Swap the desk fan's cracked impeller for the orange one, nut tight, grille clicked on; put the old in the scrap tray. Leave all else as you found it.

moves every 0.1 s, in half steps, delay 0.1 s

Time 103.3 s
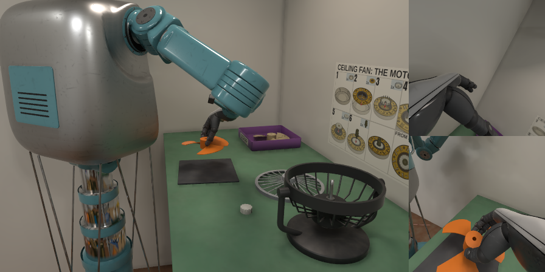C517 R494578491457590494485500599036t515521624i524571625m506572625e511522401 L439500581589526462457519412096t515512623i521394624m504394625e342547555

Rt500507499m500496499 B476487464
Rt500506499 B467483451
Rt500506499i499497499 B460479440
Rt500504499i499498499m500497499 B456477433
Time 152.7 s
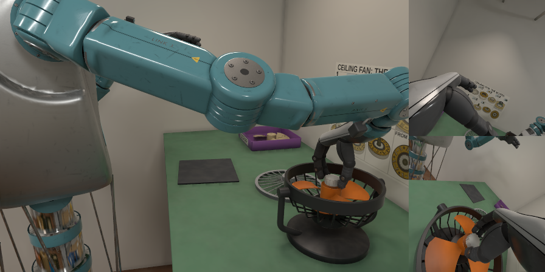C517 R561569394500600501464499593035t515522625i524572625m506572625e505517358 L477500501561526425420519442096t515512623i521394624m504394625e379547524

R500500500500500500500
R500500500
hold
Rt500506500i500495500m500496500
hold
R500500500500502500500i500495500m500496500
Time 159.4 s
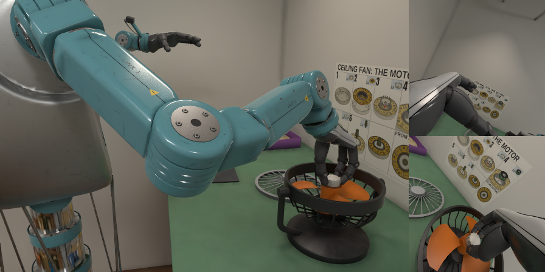C517 R561570394499600500597501526024t515528624i524566625m506567625e487531335 L477500501561526425420519442096t515512623i521394624m504394625e379547524

R500500500498588498500t501511497m500494498e518528572
R500498500498562500500i499495499
R500498498498534500500
Rt502513497
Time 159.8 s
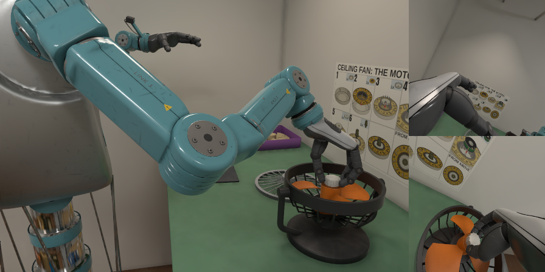C517 R561570394500600501593500464024t515527624i524566625m506567625e490537348 L477500501561526425420519442096t515512623i521394624m504394625e380547524

hold
hold
R502500498500498500500t501508498i499496499m500496499
R502500498500492500500t500502500i500499500m500499500
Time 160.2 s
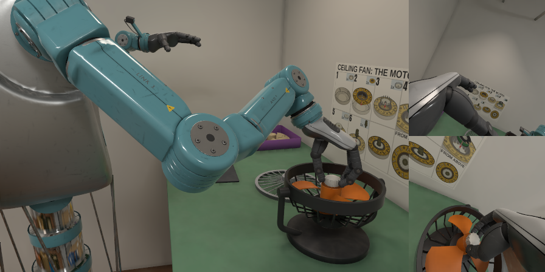C517 R561570394500600500591500459024t516528624i524567625m506567625e491538350 L477500501561526425420519442096t515512623i521394624m504394625e379547524

R500500498500466500500t500499500i500501500m500501500
R500500500500438500500t499499500i500502500m500502500
R500500500500414500500t499499500i500502500m500502500e488462425
R500500500500400502500t499498500i500503500m500503500
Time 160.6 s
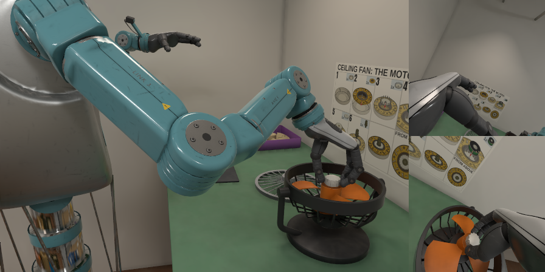C517 R561570394500600500598500481028t516525625i524568626m506568626e489536344 L477500501561526425420519443096t515512623i521394624m504394625e379547524

R498500500500394502500t500497500i500503500m500503500
R500500500502394500500
R500500500502398500500t500498500
R502498500502402500500
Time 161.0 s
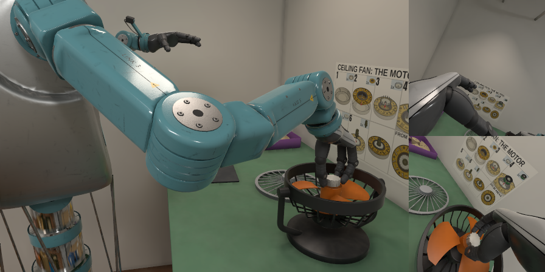C517 R561570394500600499585501552034t516523625i524571626m506571626e488526332 L477500501561526425420519443096t515512623i521394624m504394625e379547524

R502498500502402500500
R500500500502400502500
R500500500500398500500
R500500502500396500500
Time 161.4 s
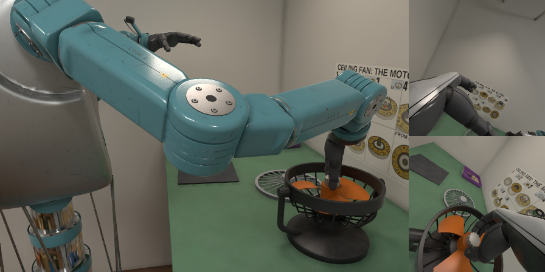C517 R561570394500600500530501595035t515522625i524572626m506571626e494524338 L477500501561526425420519442096t515512623i521394624m504394625e379547524

R500498502500412500500
R498498502500440500500
R498500500498468500500
hold
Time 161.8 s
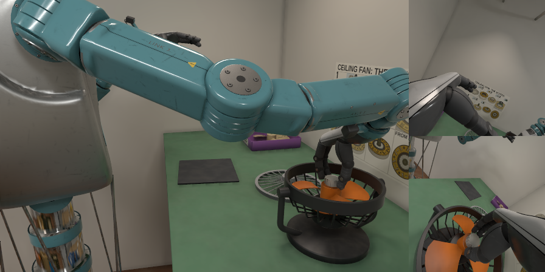C517 R561570394500600501470499595035t515522625i524572626m506571626e504519355 L477500501561526425420519442096t515512623i521394624m504394625e379547524

hold
R502500500
hold
Rt500502500i500498500m500498500
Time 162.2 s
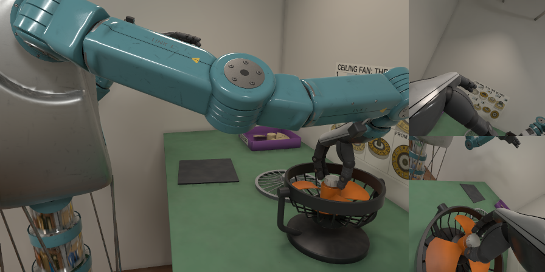C517 R561570394500600500465500594035t515522625i524572626m506571626e505517358 L477500501561526425420519442096t515512623i521394624m504394625e379547524

Rt500506500i500494500m500494500
hold
Rt500502499i500498499m500498499
R500500500500504500500t500509498i499496499m500496498
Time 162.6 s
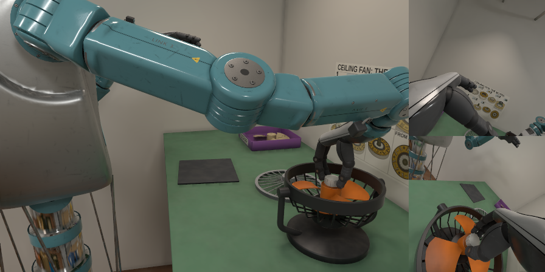C517 R561570394500600500465500594027t516525625i524567626m506567626e505517358 L477500501561526425420519443096t515512623i521394624m504394625e379547524

R500502498500526500500t501517495i499493498m500493497e485512458
R500500498500554498500t502524492i499489497m500489496
R500500498500580498500
R500500498500596500500i498489497m499488496
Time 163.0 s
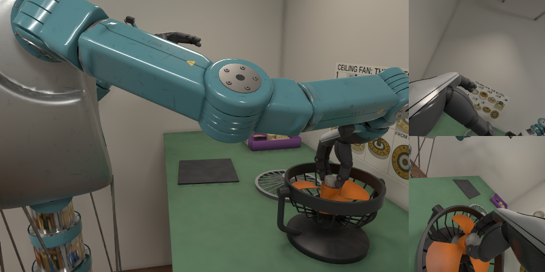C517 R561570394500600499483501599024t515528624i524566625m507567625e502520350 L477500501561526425420519443096t515512623i521394624m504394625e380547524

R500498500502600500500t502521494
R500498500502598500500t502519494i498490497m499489496
R500500500502598500500t502518495i499491498e465512461
R500500500502598500500t502516496i499492498m500492497
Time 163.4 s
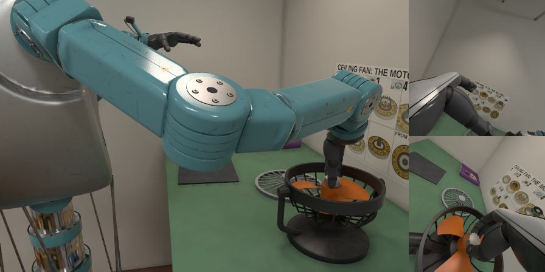C517 R561570394500600499550501586024t515528624i524566625m506567625e492521333 L477500501561526425420519443096t515512623i521394624m504394625e379547524

R500498498502598498500t501514496i499493498e482532503
R502500498500602498500t501512497i499494499m500493498
R502500498500606500500
R502498498500608500500
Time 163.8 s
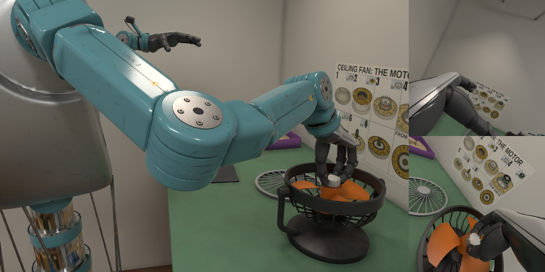C517 R561570394500600500594500533024t515528624i524567625m506567625e488528333 L477500501561526425420519443096t515512623i521394624m504394625e380547524

R502498498498596498500t501511497i499494498
R500498500498570498500t501511497
R500498498498544500500t501509498i499496499m500495498
R500498498500520500500t501508498i499497499m500496498
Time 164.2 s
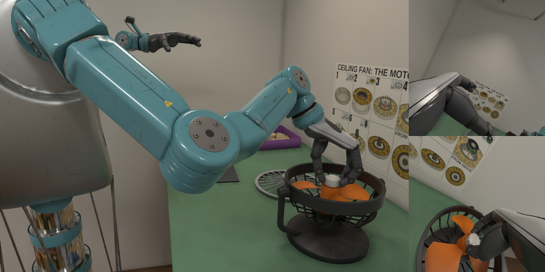C517 R561570394500600500594500467025t516527624i524566625m507567625e491536347 L477500501561526425420519442096t515512623i521394624m504394625e380547524

Rt500509498i499496499m499495498
Rt500511497i499495499
Rt501515496i499493498m499493497
Rt500509498i499496499m500496499
R500498498500496500500t500501500i500499500m500499500
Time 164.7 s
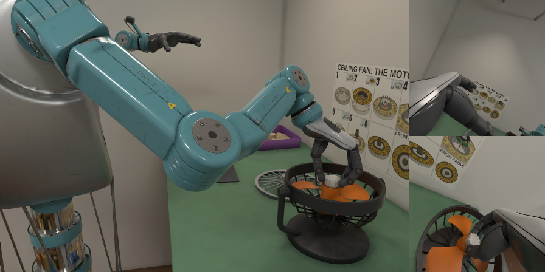C517 R561570394500600500591500459025t516527624i524566625m506567625e491537350 L477500501561526425420519442096t515512623i521394624m504394625e380547524

R500498498500484500500t500499500i500501500m500501500
R500500498500456500500t500498500i500502500m500502500
R500500498500428500500t500498500i500502500m500503500
R500500500500408500500t500498500i500503500m500503500e488458423
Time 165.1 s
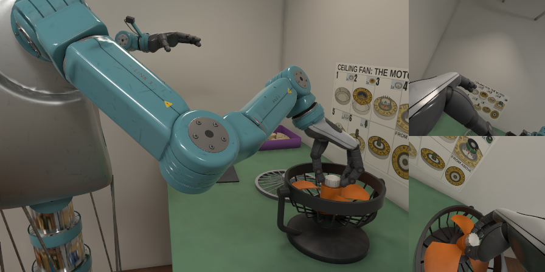C517 R561570394500600500598500478029t516524624i524568625m506568625e490536346 L477500501561526425420519443096t515512623i521394624m504394625e380547524

R498500502500398500500t500498500m500503500
R498500502502396502500t499498500i500502500
R500498502502398502500
R500498500502402500500
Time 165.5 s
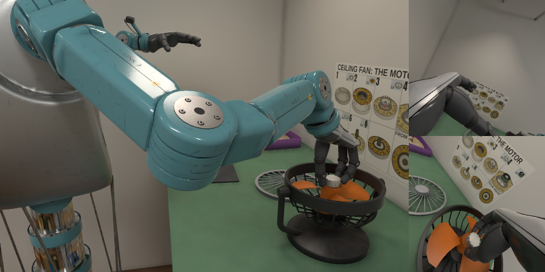C517 R561570394499600499588501548034t516522624i524571625m506572625e488526332 L477500501561526425420519443096t515512623i521394624m504394625e380547524

R502498500502404500500
R502498500502404500500
R502500502502402500500
R502500502502398500500
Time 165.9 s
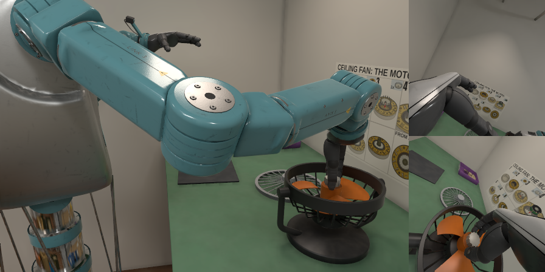C517 R561570394500600499537501593035t516522624i524571625m506572625e492523334 L477500501561526425420519442096t515512623i521394624m504394625e380547524

R500500502500396500500
R498498502500416500500
R498498502500444500500
R500498500498470500500
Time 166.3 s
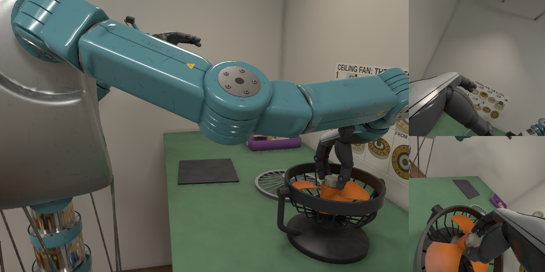C517 R561570394500600501473499596035t515522624i524571625m506572625e503520352 L477500501561526425420519442096t515512623i521394624m504394625e380547524

hold
hold
hold
R500502500500500500500
hold
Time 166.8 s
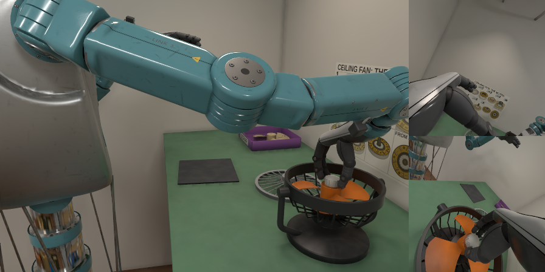C517 R561569394500600500464500593035t515522624i524571625m506572625e505517358 L477500501561526425420519443096t515512623i521394624m504394625e380547524

R500500500t500505500i500495500m500495500
Rt500506500
R500500500500502500500i500495500m500495500
R500500500500504500500t500506499i500497499m500498499
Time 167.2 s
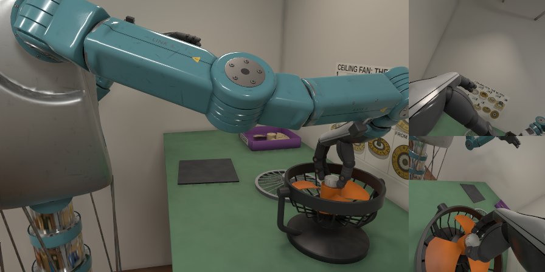C517 R561570394500600500464500593028t516525624i524568626m506568625e505517358 L477500501561526425420519443096t515512623i521394624m504394625e380547524

R500500500500516500500t501516496i499493498m500494497
R502502498500542500500t502523493i498490497m500491496
R502500498500570500500t502520494i498491498m500492497
R500500498500590498500i498490497m500491497e447520399
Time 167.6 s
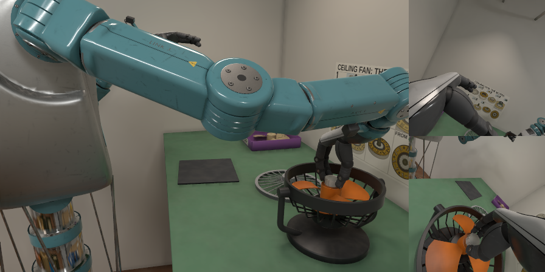C517 R561570394500600500478500598024t515528624i524566625m506566624e503520353 L477500501561526425420519443096t515512623i521394624m504394625e380547524

R500500500500600498500t502517495m500492498
R500500500502600500500t501516496i499491498
R500500502502596500500t501515496m500493498e462512453
R500500500502598500500t501514496i499492498m500494498e467534483
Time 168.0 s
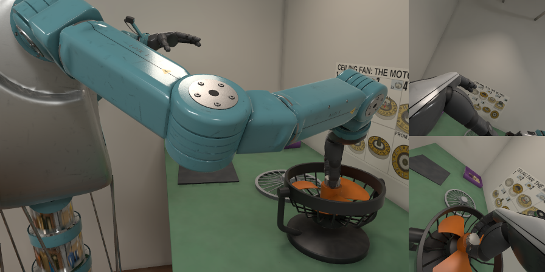C517 R561570394500600499545501589023t515528624i524566625m506566625e492522334 L477500501561526425420519443096t515512623i521394624m504394625e379547524

R500500500502600500500t501511497i499494498m500495498
R500500500500604500500t502509498i499495499m500496499
R502500500500606500500t502508498i499496499
R502500500500606498500
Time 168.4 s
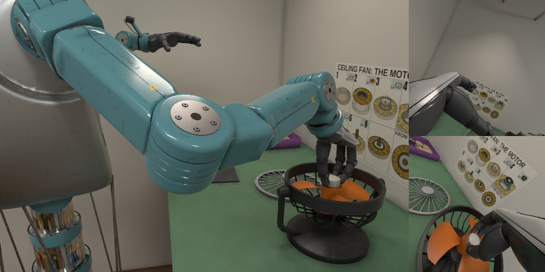C517 R561570394499600500593501538024t515527624i524566625m507567625e488529333 L477500501561526425420519443096t515512623i521394624m504394625e379547524

R502500500500602498500t501508498
R500500500500580500500m500497499
R500500500498552500500t501509498e516510548
R500500500498526500500t502510498i499495499
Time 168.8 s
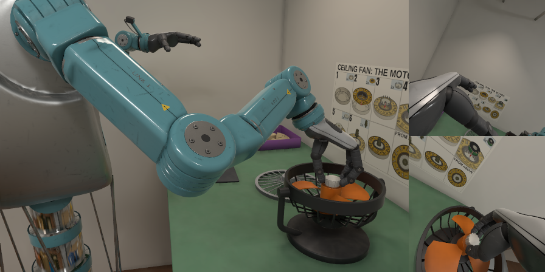C517 R561570394501600501597500475025t515527624i524566625m507566625e489537347 L477500501561526425420519442096t515512623i521394624m504394625e380547524

Rm500496499
Rt502511498
hold
Rt501508498i499496499m500497499
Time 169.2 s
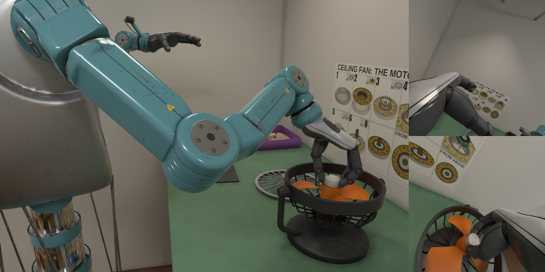C517 R561570394501600500591499459024t516527625i524566625m507566625e491537350 L477500501561526425420519443096t515512623i521394624m504394625e380547524

R500500500500498502500t500502500i500499500m500499500
R502500500500492502500t500499500i500501500m500501500
R500500500500466500500t500499500i500501500m500501500
R500500500500438500500t500499500i500502500m500502500
R500500498500414500500t500498500i500503500m500503500
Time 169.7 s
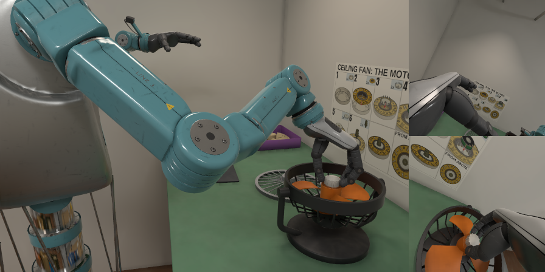C517 R561570394500600500593500464027t516525625i524567626m507567626e490536347 L477500501561526425420519442096t515512623i521394624m504394625e380547524

R500502498500402500500t500496500i500504500m500504500
R500500500502396500500
R500500500502394502500
R500498500502398500500t500500499e515456479
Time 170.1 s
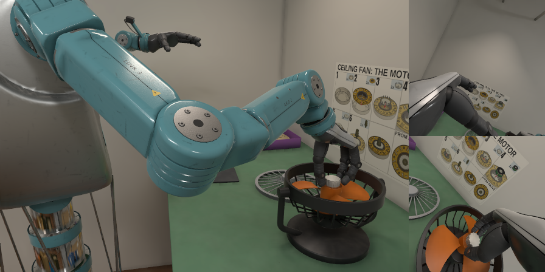C517 R561570394500600499593501535035t516522625i524571626m507571626e488529334 L477500501561526425420519443096t515512623i521394624m504394625e380547524

R502498500502402500500
R502498498502402500500
R502500502502400502500
R502500502500398500500
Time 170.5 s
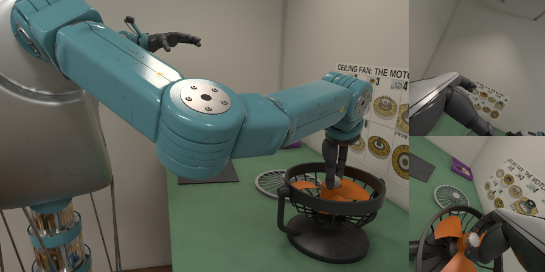C517 R561570394500600499546500589035t516522624i524572626m507572626e492523334 L477500501561526425420519442096t515512623i521394624m504394625e380547524

R500500502500396500500
R498498502500414500500
R498498502500440500500
R498500500498468500500
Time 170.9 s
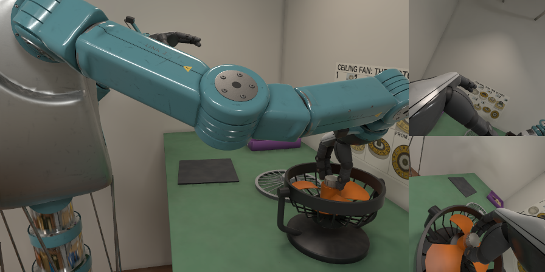C517 R561570394500600501478499598035t516522624i524572626m507572626e503520352 L477500501561526425420519442096t515512623i521394624m504394625e380547524

R500500498
R500500498498498498500
hold
hold
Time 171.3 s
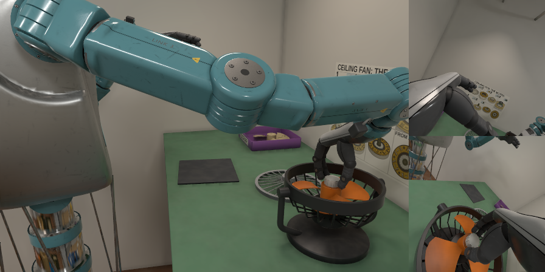C517 R561570394500600500464500593035t516522624i524572626m507572626e505517358 L477500501561526425420519442096t515512623i521394624m504394625e380547524

Ri500498500m500498500
Rt499504501i500494500m500494500
R500500500500502500500
R500500500500508500500t500504501m500496500
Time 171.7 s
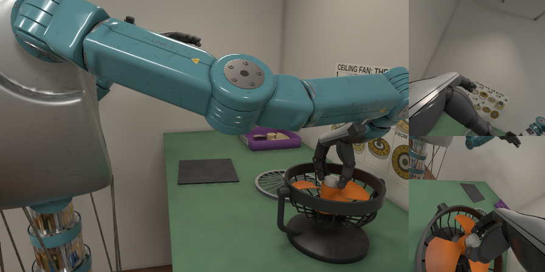C517 R561570394500600500465500594030t515523624i524568626m507568626e505518357 L477500501561526425420519442096t515512623i521394624m504394625e380547524

R502500500500534500500t500502499i499498499m500498499e481512454
R502502498500562500500t501508498i499495499m500495498
R499502496500586500500t501514496i499493498m499493497
R500500498500600500500t501515496i499492498m499493497
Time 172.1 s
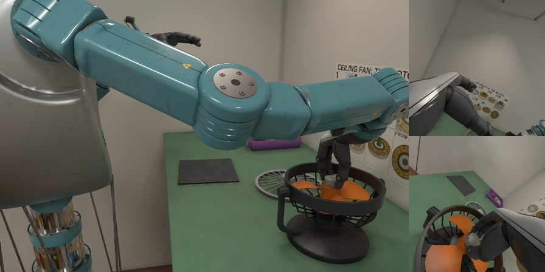C517 R561570394500600499495501600025t515526624i524566625m507566625e501520349 L477500501561526425420519443096t515512623i521394624m504394625e379547524

R500500498502602500500t502514496i498491497
R498500500502598500500t502513497e460502442
R500498500502596500500m500493498e469516469
R500498500502596500500t502514496
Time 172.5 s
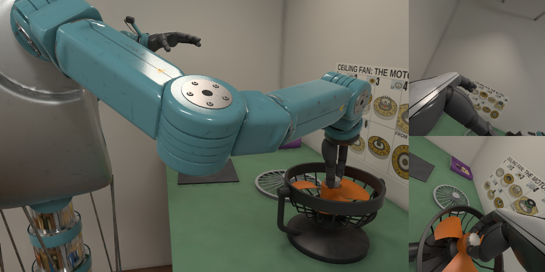C517 R561570394500600499562501578024t514527624i524566625m506566625e491522333 L477500501561526425420519443096t515512623i521394624m504394625e379547524

R500498500502598498500i499491498
R500498500500602498500t502513496
R500498500500606498500i499492498
R502498500500608500500t502512497
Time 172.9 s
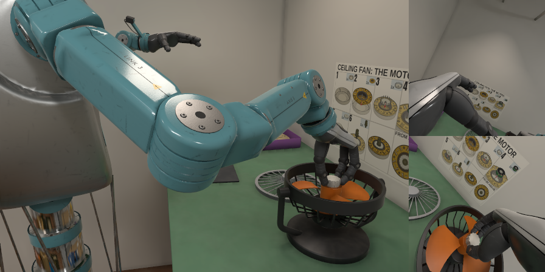C517 R561570394500600500598500518024t514527624i524566625m506566625e488528334 L477500501561526425420519443096t515512623i521394624m504394625e380547524

R500498500500590500500t502511498m500494498
R500498500498564498500t502511497
R500498500498536498500i499493498
Ri499494498m500495498
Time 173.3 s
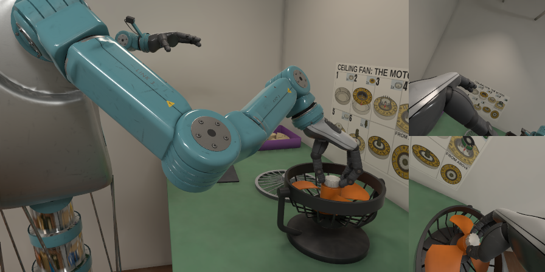C517 R561570394500600500593500462024t514527624i524565625m506566625e491536347 L477500501561526425420519442096t515512623i521394624m504394625e380547524

hold
hold
Rt502509498i499495499m500496499
R500498500500492500500t501503500i500499500m500499500
R500498500500466500500t500499500i500501500m500501500
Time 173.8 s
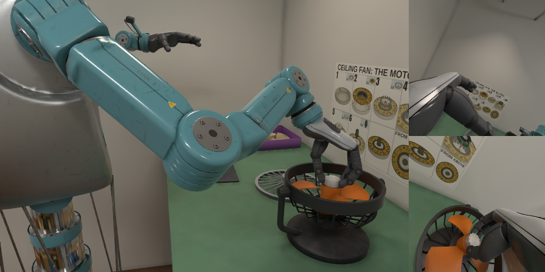C517 R561570394500600500592500460024t514526624i524566625m506566625e491536349 L477500501561526425420519442096t515512623i521394624m504394625e380547524

R500498500500438500500t500499500i500501500m500501500
R500500500500414502500t500498500i500502500m500502500
R500502498500402502500t499498500i500503500m500503500
R500500498500398500500t499498500i500503500
